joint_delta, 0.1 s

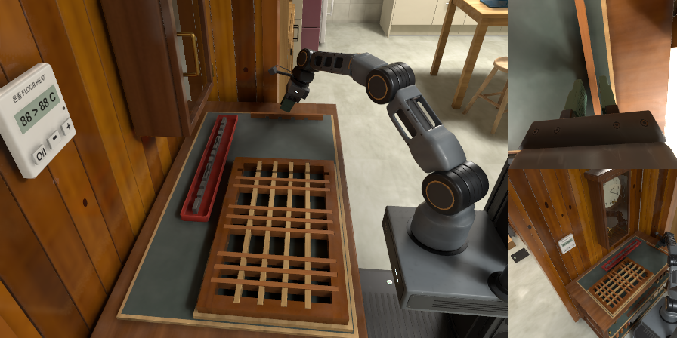R joints 52 47 56 22 63 -60, 500 -466 844, 42 0 -91, 1 -100 0, 24. Torso joints 308. Camera 455 761 1488, 11 -79 -61, -99 -12 -3

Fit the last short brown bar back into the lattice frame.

R499498505500497500500
